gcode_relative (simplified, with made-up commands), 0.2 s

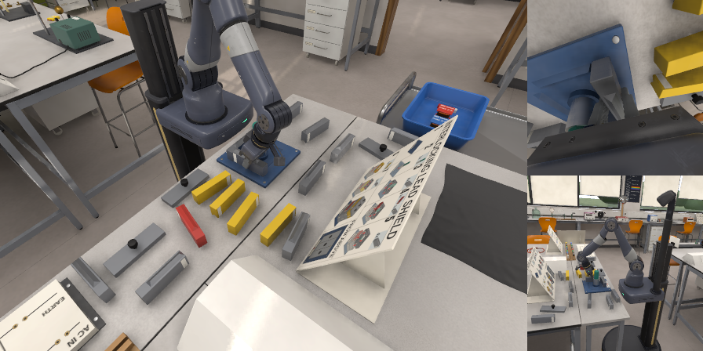R 376 -119 38, -43 0 -90, 0 -100 0, 25. Base. Camera 820 -595 644, -44 54 -72, 79 61 -3

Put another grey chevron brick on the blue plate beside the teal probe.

G91 G1 X0.3 Y0.0 Z-3.3 A0.0 B0.0 C0.0 S0.0
